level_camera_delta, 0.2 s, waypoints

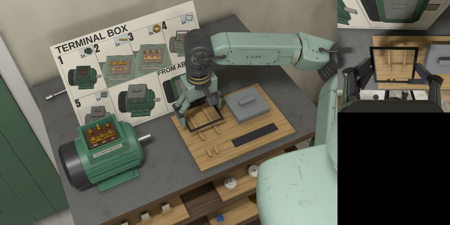R 13 922 723, -1 100 0, 92 1 40, 103. Base. Camera 1855, -6 78 62, 100 8 0

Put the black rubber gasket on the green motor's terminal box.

R475464488500500500496 B500500500
